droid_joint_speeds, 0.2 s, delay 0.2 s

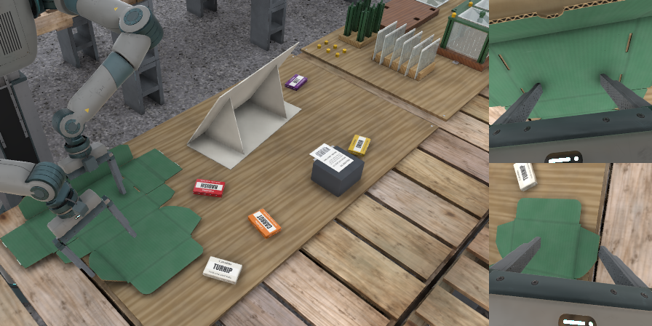R joints 81 23 -90 63 -98 58 44, 837 -113 70, 34 26 -90, 1 -96 -27, 128. L joints 93 10 -118 98 68 -64 98, 626 -13 18, 32 0 -95, -1 100 0, 128. Torso joints 759. Base. Camera 1599 -426 1083, -51 53 -68, 71 70 2

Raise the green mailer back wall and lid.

[-0.06, -0.14, -0.13, -0.16, -0.16, 0.03, 0.03, 0.00, 0.00, 0.00, 0.00, 0.00, 0.00, 0.00, 0.00, 0.00, 0.000, 0.000, 0.000, 0.00]
